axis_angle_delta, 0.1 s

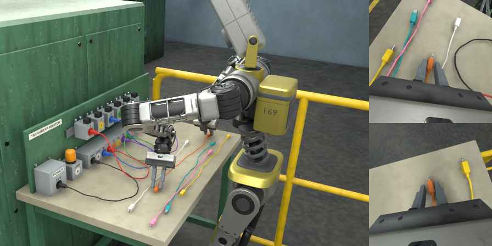R 301 -395 22, -1 -59 -81, -100 1 1, 23. L 301 173 21, -15 57 -81, 97 25 0, 20. Base. Camera -263 1305 809, 35 -85 -38, -91 -40 6

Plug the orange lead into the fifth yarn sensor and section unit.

right position: 0.0 0.0 0.0; rotation: 0.79 -0.59 -0.14 0.2; gripper: 0.0
left position: 0.0 0.0 0.0; rotation: -0.92 -0.38 0.13 0.1; gripper: 0.0
base: 0.0 0.0 0.0
